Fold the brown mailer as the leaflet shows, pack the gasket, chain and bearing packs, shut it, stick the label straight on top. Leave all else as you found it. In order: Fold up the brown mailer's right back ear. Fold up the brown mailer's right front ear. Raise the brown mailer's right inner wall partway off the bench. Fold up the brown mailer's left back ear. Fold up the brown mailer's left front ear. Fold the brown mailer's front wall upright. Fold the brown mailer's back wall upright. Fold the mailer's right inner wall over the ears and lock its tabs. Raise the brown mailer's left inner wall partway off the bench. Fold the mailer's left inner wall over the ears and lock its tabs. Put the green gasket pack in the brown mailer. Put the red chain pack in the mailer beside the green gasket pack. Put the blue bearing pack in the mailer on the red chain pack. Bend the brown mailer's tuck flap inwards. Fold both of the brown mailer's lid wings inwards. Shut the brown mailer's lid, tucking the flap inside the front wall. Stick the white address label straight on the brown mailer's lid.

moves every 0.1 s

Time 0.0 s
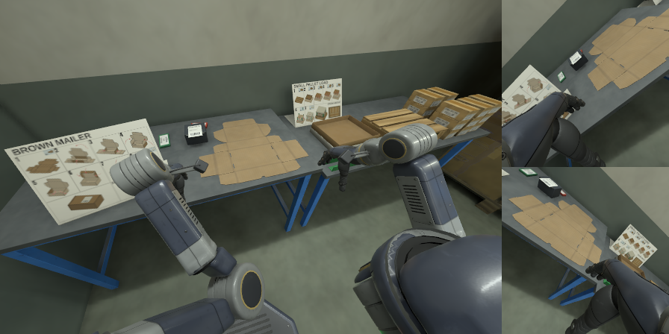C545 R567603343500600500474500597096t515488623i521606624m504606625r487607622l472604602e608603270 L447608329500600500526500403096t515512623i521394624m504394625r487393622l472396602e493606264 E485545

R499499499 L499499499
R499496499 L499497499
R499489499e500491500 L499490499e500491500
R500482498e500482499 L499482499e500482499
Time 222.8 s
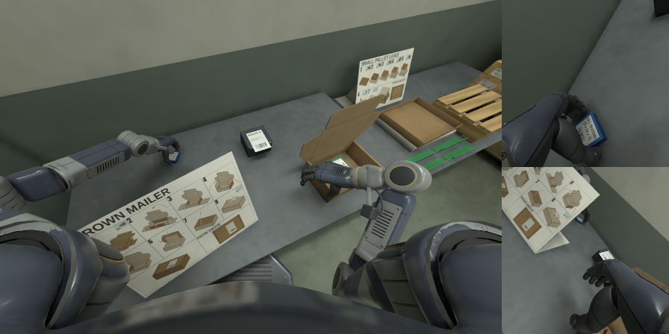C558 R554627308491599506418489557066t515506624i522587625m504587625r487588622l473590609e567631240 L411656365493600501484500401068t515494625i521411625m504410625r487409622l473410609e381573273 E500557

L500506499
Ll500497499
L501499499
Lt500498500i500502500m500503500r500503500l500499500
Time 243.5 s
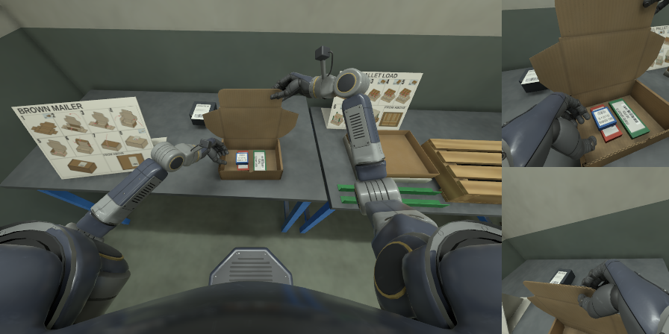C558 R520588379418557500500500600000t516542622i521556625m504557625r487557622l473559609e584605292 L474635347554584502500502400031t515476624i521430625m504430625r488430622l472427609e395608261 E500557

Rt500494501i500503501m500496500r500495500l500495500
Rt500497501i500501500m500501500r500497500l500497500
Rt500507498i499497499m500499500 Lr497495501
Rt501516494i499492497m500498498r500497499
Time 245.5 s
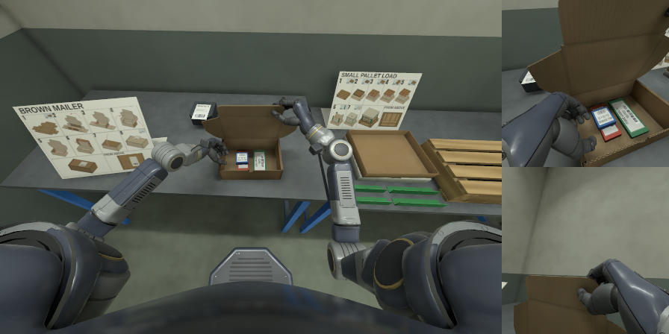C557 R521594364418534546500420560000t521549620i522561626m504555624r488552620l472554609e566630257 L475636348554584502500502400031t515476624i521430625m504430625r487429622l472427609e396608262 E500557

R499519498518499499500t491503499i499482493
R499520501518500500500t496507497i499486495
R498520505518501500500
R498521507518501500500 Lr498498501
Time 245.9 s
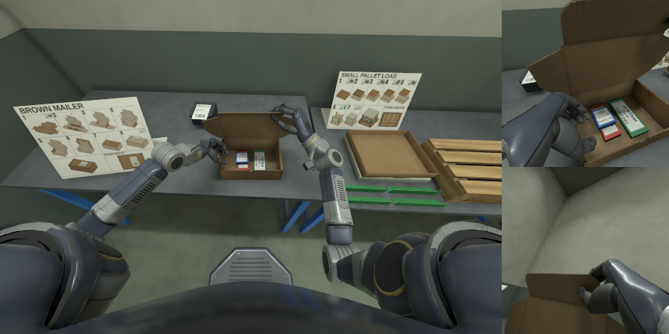C557 R520598363418517554500405531000t521551619i520563626m504558625r487553621l472554609e563631255 L475635348554584502500502400031t515476624i521430625m504430625r487428622l472427609e396608262 E500557

R499521508518500500500
R499522508517500499500 Lr499498501
R499522508517501499500
R499522508517501500500
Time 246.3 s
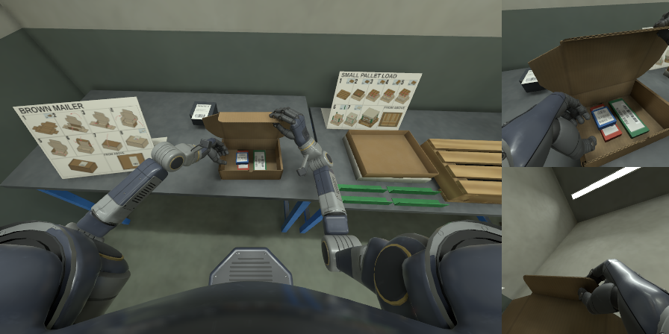C557 R521602364418501557500400501000t521549620i520562626m504560626r486559623l471557610e563630261 L475636348554584502500502400031t515476624i521430625m504430625r488429622l472427609e396608262 E500557

R498523510516500500500i500485495r501495498e506491528 Lr498498501
R499524512516500500500e503488534
R499526514516500500500e495484540 Lr498499501
R499525514514500500500e490481543
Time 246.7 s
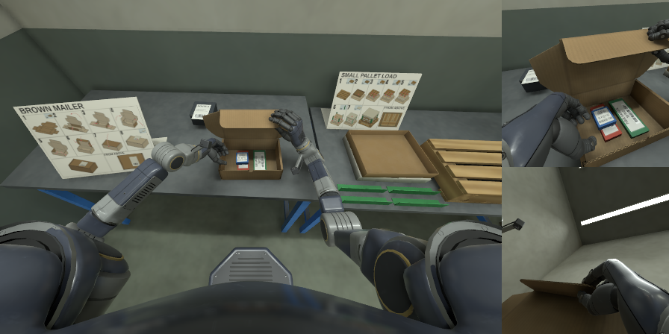C557 R521607368418483555500404471000t518546622i521559625m504562627r486564624l470564611e564624276 L475636348554584502500502400031t515476624i521430625m504430625r488429622l472427609e396608262 E500557

R498520509506499500500r502492497
R498515504499499500500
hold
hold
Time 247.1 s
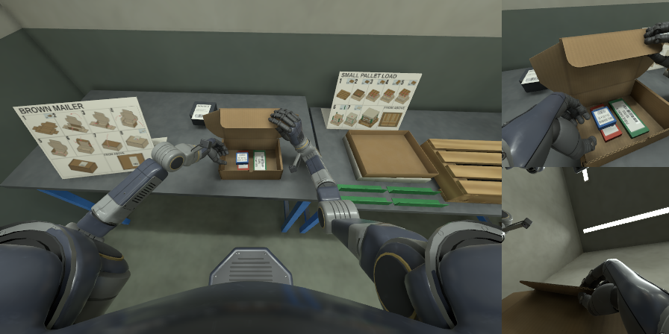C557 R521608370418480554499406465000t517545622i521558625m504561627r487564624l469565611e562620284 L475636348554584502500502400031t515476624i521430625m504430625r488429622l472427609e396608262 E500557

R501510496491498500500t500509496i500492497m500493497r501494498l501496499 Lr497499501
R504508491486499500500t500503499i500497499m500497499r500498499l501497500e494517471
R506506488485499501500t500499500i500501500m500501500r500501500l501500500
R508503488486500501500r500499500l500498500
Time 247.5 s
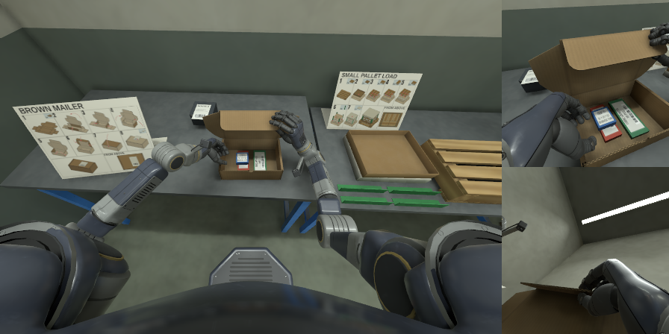C557 R522609365418489556499402479004t516543623i521559625m504565628r487569625l470569612e561625274 L475636347555584502500502400031t515476624i521430625m504430625r487430622l472427609e396608262 E500557

R509500489487500501500t501499500i500502500m500500499r500499499l499500500
R509497488488500502500t501500500i500499500m500498499r500497499l500499500 L498505499r498498501
R513493486485500501500t500494501i500504500m500503499r501502499l501505499 L495498498
R518489484483500500500t499492500m500501498r501500498l502505498 L491489498498499500500
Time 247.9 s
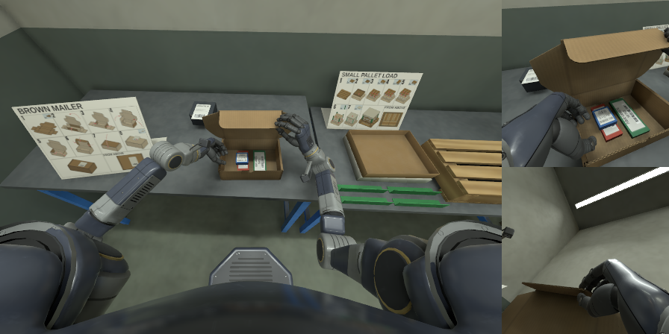C558 R527607359418500557499400499010t517540623i521563626m504567627r487570624l471570611e560630261 L473635347554584501500501400031t515476624i521430625m504430625r486429622l472427609e395607261 E500557

R521486483482500501500t499487501i499509499m500505498r501503497l501507498 L488483500
R522486483482500501500t499492501i499505499m500501498r500498499l501500499 L486482501r501500499
R522488485482500500500t499489501i499509499m500504499r500503500l501502499 L484485501500499499500r502501499
R521490489482500500500t499492501i500503500m500502500r500502500 L482488503500499498500t500501500i500499500
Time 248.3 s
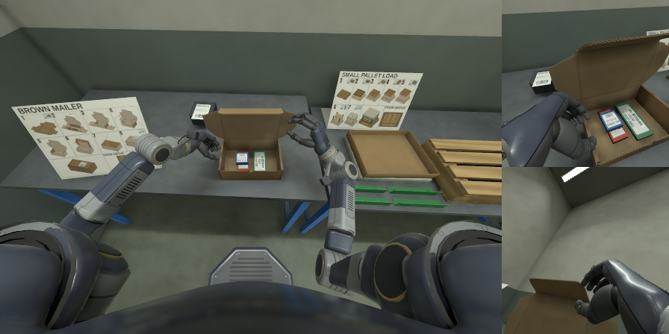C558 R536602353418516555499404527029t515527624i520573625m504571625r487571622l472573609e558632250 L467628348555583501502500400031t515476624i521430625m504430625r487429622l472427609e392604260 E500557

R520493493482501500500t500493501 L480491504500499498500
R520497497482502499500t500497500 L479493505m500499501l500499500e492491495
R520500500483503499500 L479493505500499499500e492491496
R520502503483503499500l500499500 L480492505500499498500r500499500e494493496
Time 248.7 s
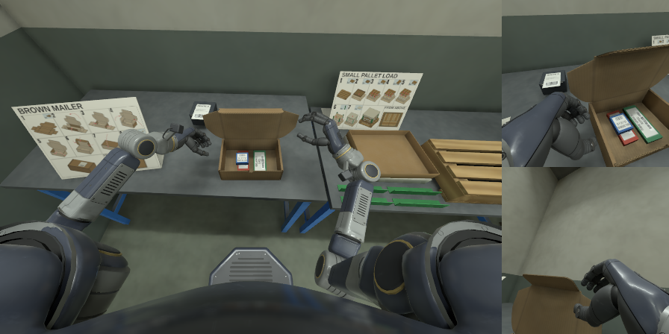C558 R545602352420531551500414551034t515523624i521572625m504571625r487572622l473575609e557632248 L458624350557582502503500400033t515477624i521429625m504429626r487429622l472427609e388600258 E500557

R520503505482503499500 L480493504500499498500e495495495
R520504506482504498500 L480493504500499499500t500501500e495495496
R518504508483504498500 L481492506500499499500e496495499
R516504509483503498500 L482491509500498498500e497495501
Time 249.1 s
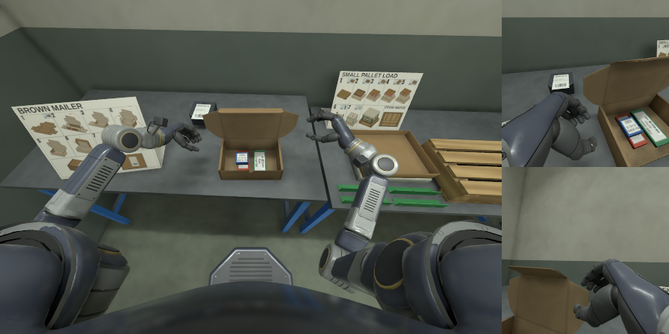C558 R553604356424546545501431573034t515523624i521572625m504571625r487572622l473574609e561631252 L449621353559581503505500400033t515478624i521429625m504429626r487428622l472426609e386598256 E500557

R513504511482503498500 L485491512501498498500e498495505
R511505513482504498500i500501500r500499500 L488492514501499498500
R508505514483504497500t500504499i500499500m500499500 L492492517501499499500
R505504516483503497500t500501500 L496492519501499499500t500499500r500501500
